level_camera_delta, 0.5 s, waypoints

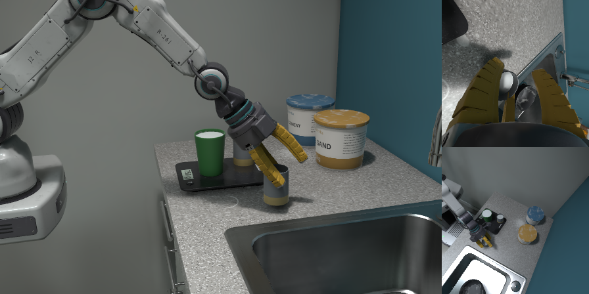R 126 394 927, 61 79 -1, 79 -61 -1, 59. Camera 477, -1 34 94, 100 3 0

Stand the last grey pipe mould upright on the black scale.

R500476500500500500484
